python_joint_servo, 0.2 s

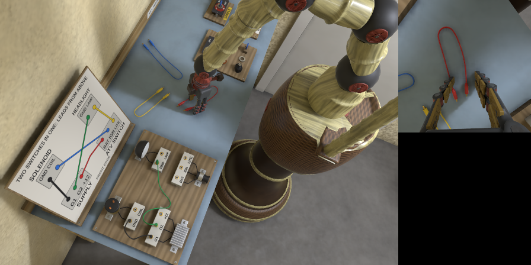R joints -15 21 49 93 -1 16 -35, 481 124 927, 0 -1 -100, -78 63 0, 55. Torso joints 415. Base. Camera 368 780 2127, 3 -41 -91, -90 -40 15
arm.servo_j([-0.267, 0.372, 0.852, 1.631, -0.010, 0.287, -0.613])
arm.gripper.move(0.055)
torso.move(0.415)
base.move(0.000, 0.000, 0.000)

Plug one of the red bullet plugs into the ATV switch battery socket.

arm.servo_j([-0.271, 0.332, 0.835, 1.654, 0.002, 0.319, -0.594])
arm.gripper.move(0.021)
